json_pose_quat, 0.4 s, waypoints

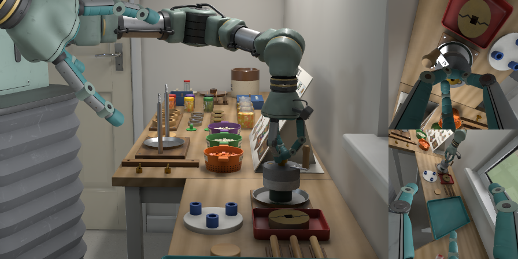R 454 -127 1199, 27 81 -51, 96 -27 8, 142, tips 0 -82 147, 71 41 147, -71 41 147. L 511 427 942, 0 0 -100, -15 -99 0, 18, tips 0 16 145, 10 11 138, 0 -19 141. Base. Camera 881 -715 1277, -45 86 -22, 89 46 -1
{"right": {"position": [0.454, -0.127, 1.199], "rotation": [0.271, -0.681, -0.541, -0.413], "gripper": 0.142, "thumb": [0.000, -0.082, 0.147], "index": [0.071, 0.041, 0.147], "middle": [-0.071, 0.041, 0.147]}, "left": {"position": [0.511, 0.427, 0.942], "rotation": [0.002, -0.997, 0.077, -0.001], "gripper": 0.018, "thumb": [0.000, 0.016, 0.145], "index": [0.010, 0.011, 0.138], "middle": [0.000, -0.019, 0.141]}, "base": [0.000, 0.000, 0.000]}

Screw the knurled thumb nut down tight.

{"right": {"position": [0.455, -0.127, 1.199], "rotation": [0.270, -0.681, -0.541, -0.413]}, "left": {"position": [0.510, 0.428, 0.944], "rotation": [0.001, -0.997, 0.076, 0.001], "gripper": 0.022, "thumb": [0.000, 0.020, 0.146], "index": [0.015, 0.010, 0.139], "middle": [-0.002, -0.021, 0.141]}}
